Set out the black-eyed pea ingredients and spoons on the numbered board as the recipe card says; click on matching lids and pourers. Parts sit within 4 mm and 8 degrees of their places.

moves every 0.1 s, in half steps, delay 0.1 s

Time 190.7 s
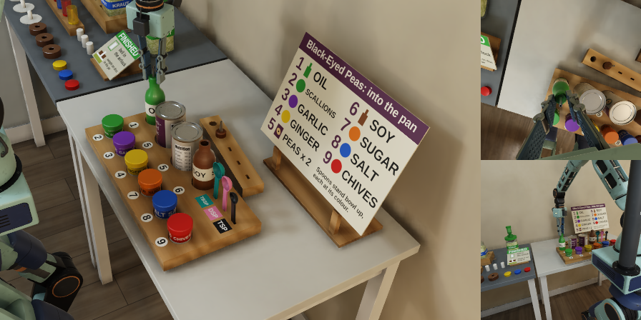C541 R455695550500600501590501456026e401580497

hold
R500518500
R500508500
R500498500
R499488499
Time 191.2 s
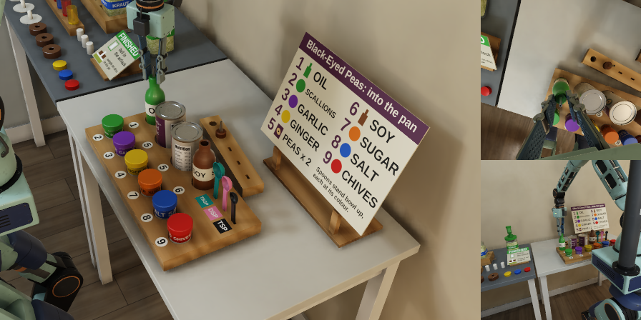C541 R455695550500600501590501456026e401580496

R499486499
R500490500
hold
hold
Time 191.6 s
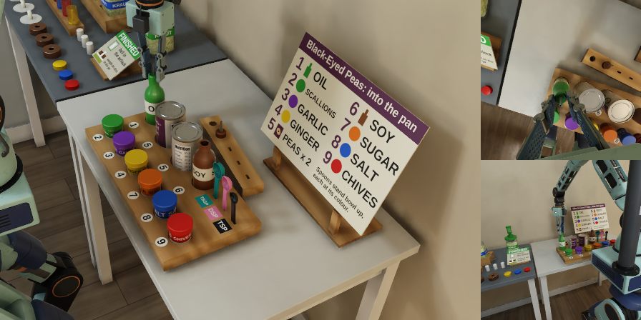C541 R454693550500600500590501456026e401579496

hold
R500504500
R500510500
R500508500
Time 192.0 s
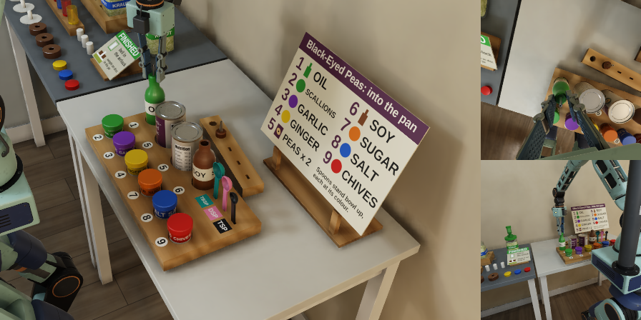C541 R454695550499600500590501456026e401580496

R500504500500500500516
hold
hold
hold
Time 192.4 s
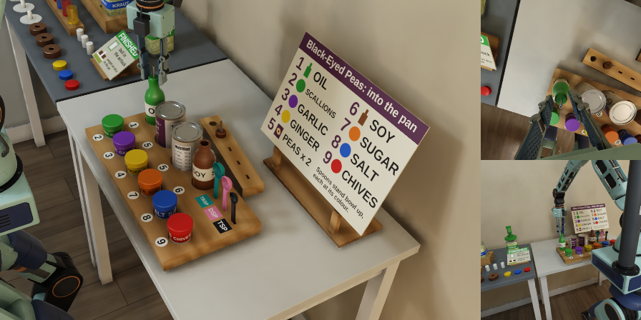C541 R454695550499600500590501456043e401580497

hold
hold
R500482500
R501460499
R507442496499502499500
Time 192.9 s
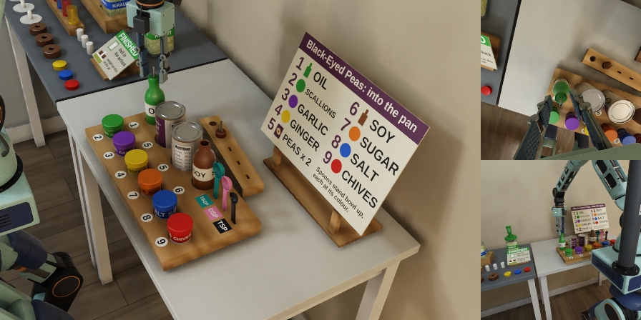C541 R455691550500600500590501456042e400579495

R516436496499506499500e488490483
R535448490500514500500e499496493
R554472482500522500500
R570506477500528500500
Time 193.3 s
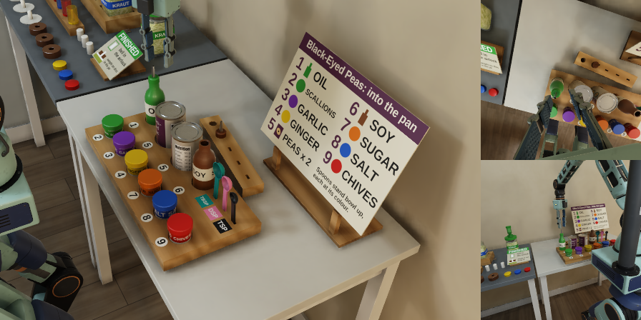C541 R462680548500600500585500448042e400578493

R579534474500532500500
R580556475500532500500
R576564476500530500500
R575570475500530500500
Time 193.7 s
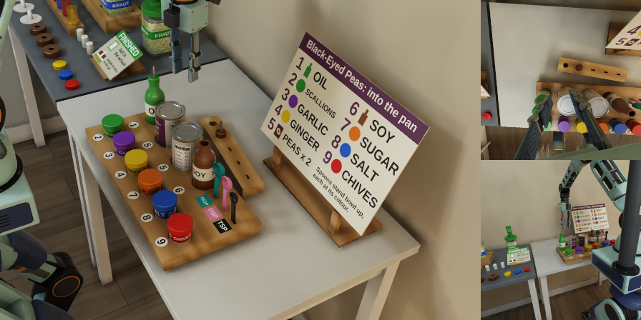C541 R479690542500600500571500429042e411585500

R573570477501530499500
R568566479501528499500
R559558482501524499500
R545542485501518499500
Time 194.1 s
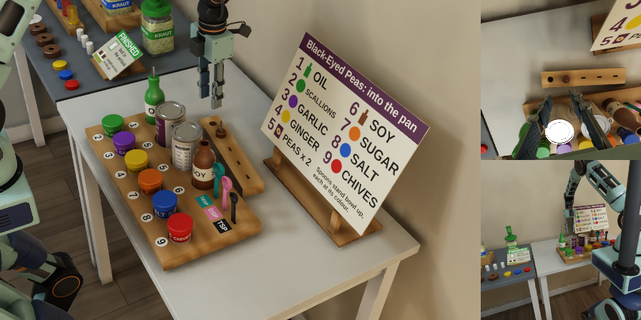C541 R493705538499600500554500416042e422595505

R530526490501512499500
R513512496
R504504499499502499500
hold
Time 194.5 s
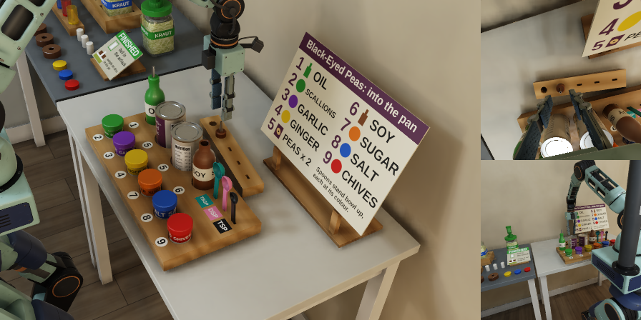C541 R497708536500600500549500413042e426598506

hold
R500500500
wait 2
R501522501
R503542503
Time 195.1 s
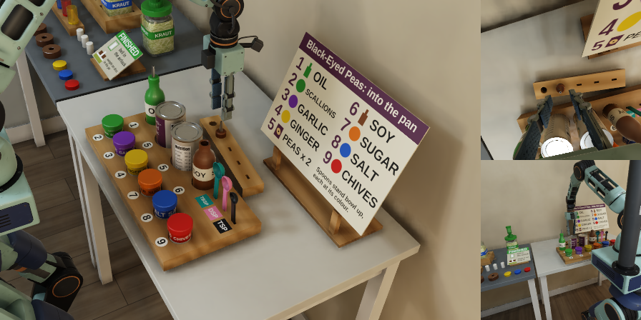C541 R498710536500600500549500413042e426598506

R503546503
R501538501e507518513
R500532500e506516511
R500534500e506516508
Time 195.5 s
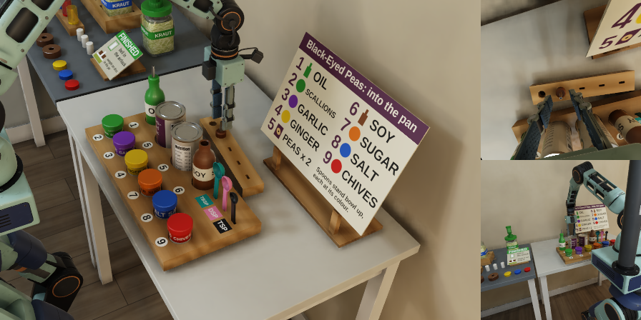C541 R498719536500600500549500413042e428603509

R500534500
R499532501500500500472
R499520501
R500508500
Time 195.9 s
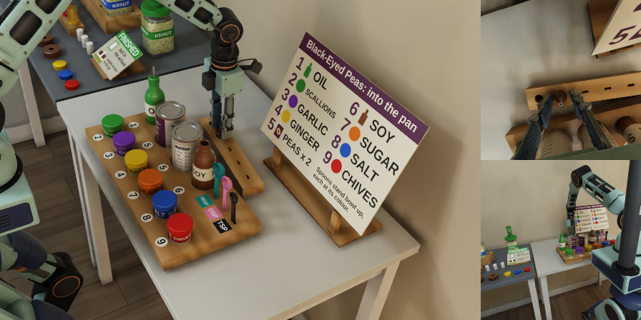C541 R498725537500600500549500413039e430606510

hold
hold
hold
hold
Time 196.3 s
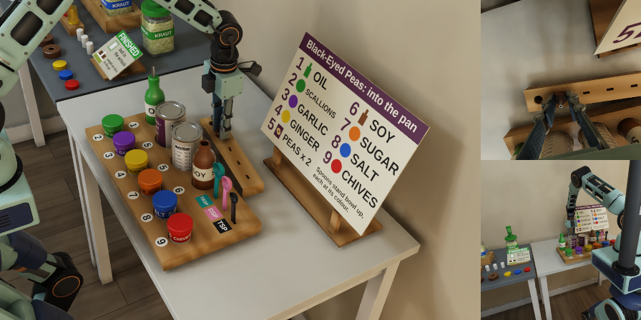C541 R498725537500600500549500413027e430606510

R500482497
R500460494
R497438486
R494426472
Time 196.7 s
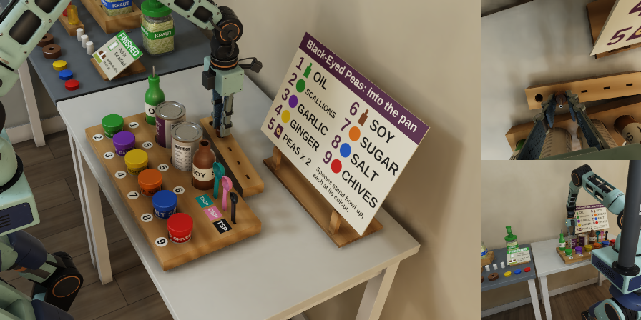C541 R498720536500600500549500413026e428601508

R489424445
R485432424
R483436414
R483436411
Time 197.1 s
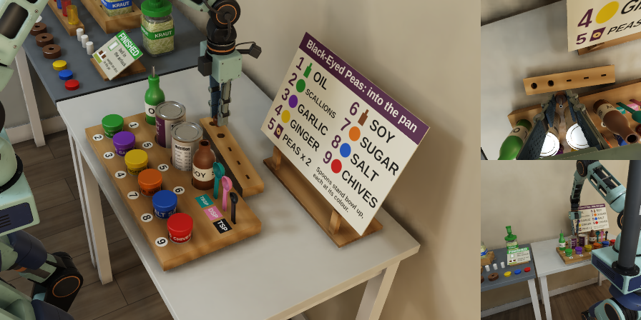C541 R495704523501600500549500413026e421588497

R483436408e467452448
R483440411e467458451
R485452415
R486464420
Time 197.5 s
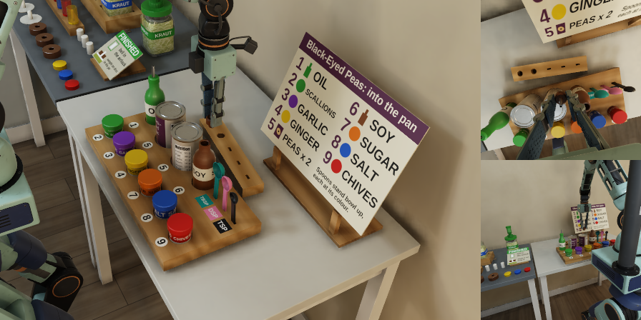C541 R492690503501600501549500413026e414578485

R489478436
R492490456
R496498479
hold
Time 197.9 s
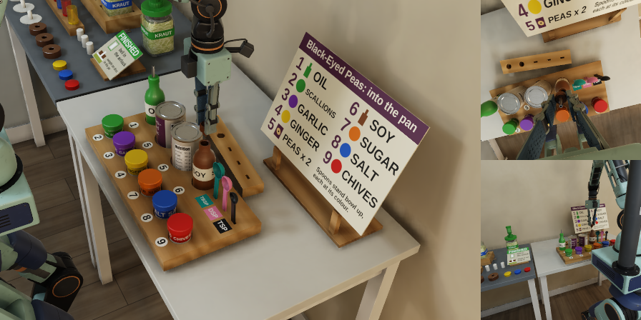C541 R489686491500600500549500413026e412575480

R500500500
hold
hold
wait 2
R500512500
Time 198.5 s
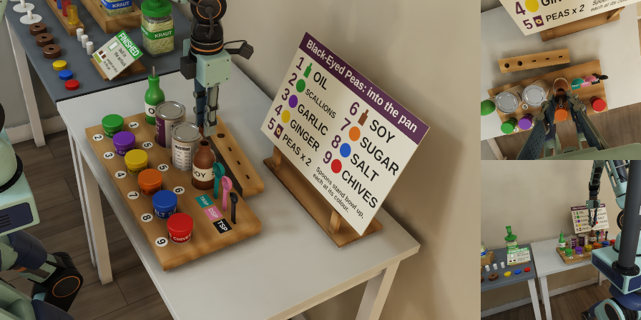C541 R489686491500600500549500413026e412575480

R499524501
R499524501
R500518500
R500514500
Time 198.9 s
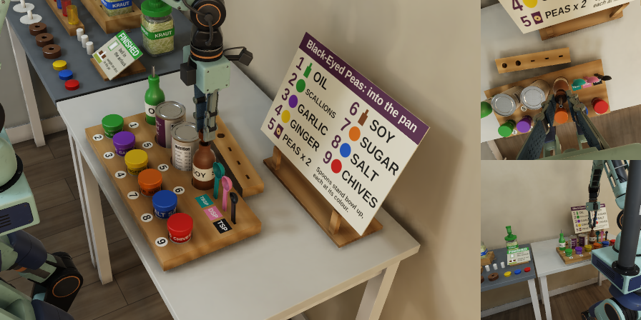C541 R489691491500600500549500413026e414577481

R500514500
R500514500
R500514500
R500510500
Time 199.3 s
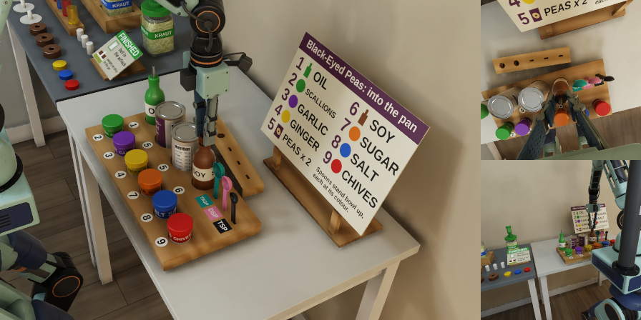C541 R489694491500600500549500413026e415577482

R500506500
hold
hold
R500510500
R500518500
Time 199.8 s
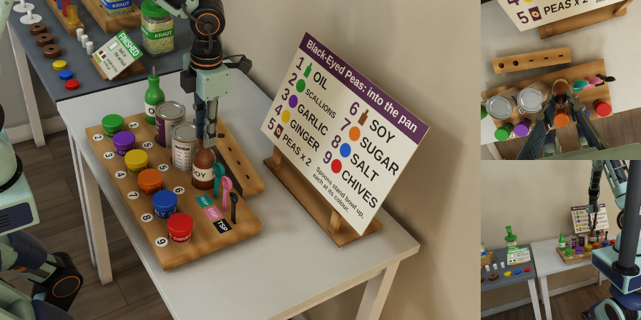C541 R489694491500600500549500413026e415578482

R500524500
R500530500
hold
R500530500
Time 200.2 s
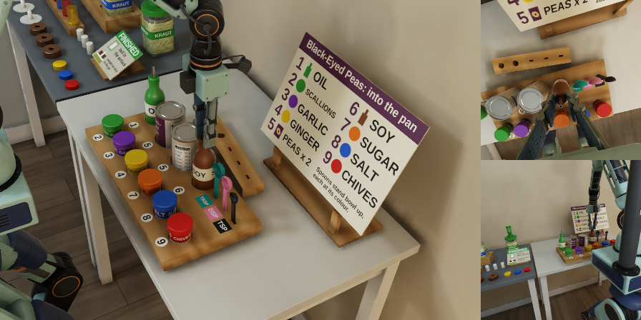C541 R489695491500600500549500413026e416578482

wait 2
R500520500
R500508500
R500498500500500500500
R500488500
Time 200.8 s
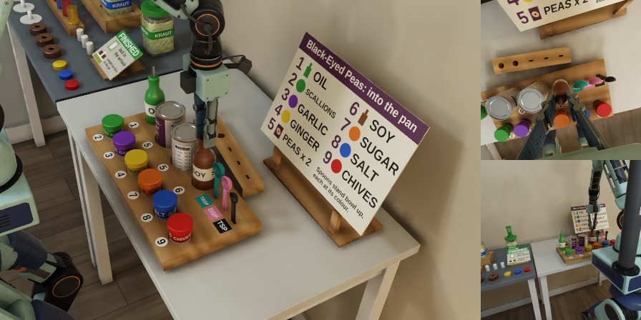C541 R489695491500600500549500413026e415577482

R500486500
hold
hold
hold
hold
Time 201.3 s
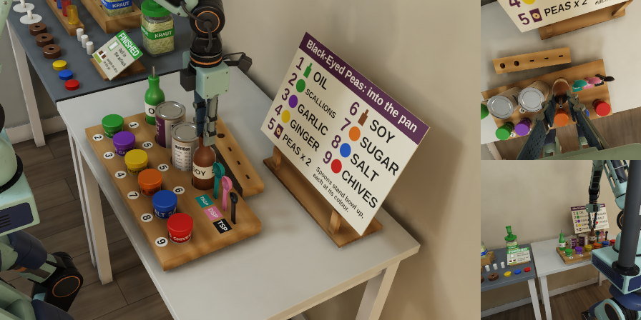C541 R489693491500600500549500413026e414577481

R500504500
R500510500
R500510500
R500504500500500500516
hold
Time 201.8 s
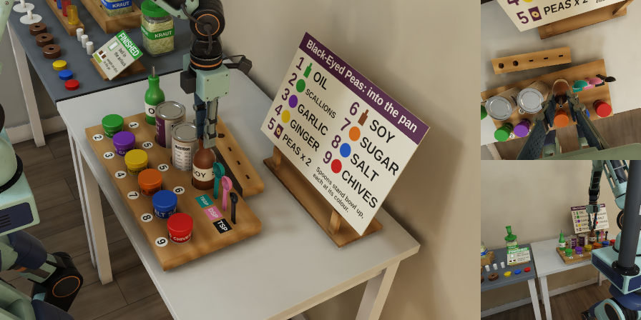C541 R489695491500600500549500413027e415577482

hold
hold
hold
hold
R500482500
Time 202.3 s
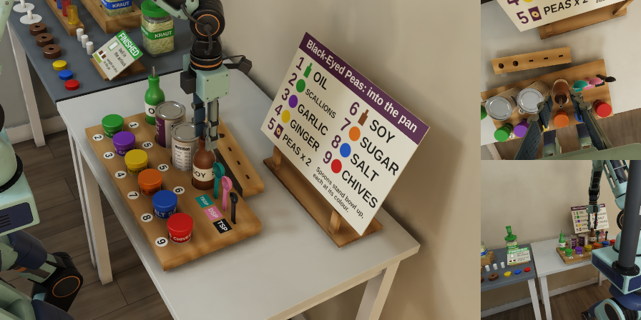C541 R489695491500600500549500413042e415577482

R496462499
R489438494
R480422492500500500540
R467410488500500500540
